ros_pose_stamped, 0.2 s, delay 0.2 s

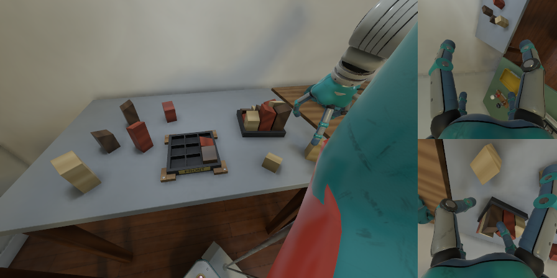R 157 -507 129, 15 -27 -95, 91 42 3, 56, tips 0 -34 123, 96 0 108, 0 34 123, -93 0 112. L 264 404 393, 65 -55 -52, -75 -55 -37, 126, tips 0 73 123, 73 0 123, 0 -73 123, -73 0 123. Base. Head -46 43. Camera 133 -59 353, 51 -52 -68, -72 -70 0
right_pose: {position: {x: 0.1570, y: -0.5075, z: 0.1288}, orientation: {x: 0.533, y: 0.832, z: -0.072, w: 0.138}}
right_gripper: {position: 0.0556}
right_thumb: {thumb_x: 0.0000, thumb_y: -0.0345, thumb_z: 0.1226}
right_index: {index_x: 0.0959, index_y: 0.0000, index_z: 0.1083}
right_middle: {middle_x: 0.0000, middle_y: 0.0345, middle_z: 0.1227}
right_ring: {ring_x: -0.0925, ring_y: 0.0000, ring_z: 0.1118}
left_pose: {position: {x: 0.2638, y: 0.4036, z: 0.3932}, orientation: {x: 0.733, y: -0.471, z: 0.487, w: 0.063}}
left_gripper: {position: 0.1261}
left_thumb: {thumb_x: 0.0000, thumb_y: 0.0727, thumb_z: 0.1231}
left_index: {index_x: 0.0728, index_y: 0.0000, index_z: 0.1231}
left_middle: {middle_x: 0.0000, middle_y: -0.0728, middle_z: 0.1231}
left_ring: {ring_x: -0.0728, ring_y: 0.0000, ring_z: 0.1231}
base: {forward: 0.0000, left: 0.0000, turn_left: 0.000}
head: {pan: -0.799, tilt: 0.749}

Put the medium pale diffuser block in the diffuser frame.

right_pose: {position: {x: 0.0987, y: -0.5033, z: 0.1052}, orientation: {x: 0.570, y: 0.816, z: -0.052, w: 0.081}}
right_thumb: {thumb_x: 0.0000, thumb_y: -0.0339, thumb_z: 0.1225}
right_index: {index_x: 0.0959, index_y: 0.0000, index_z: 0.1082}
right_middle: {middle_x: 0.0000, middle_y: 0.0340, middle_z: 0.1226}
right_ring: {ring_x: -0.0966, ring_y: 0.0000, ring_z: 0.1079}
left_pose: {position: {x: 0.2639, y: 0.4036, z: 0.3931}, orientation: {x: 0.734, y: -0.470, z: 0.486, w: 0.064}}
base: {forward: 0.0000, left: 0.0000, turn_left: 0.001}
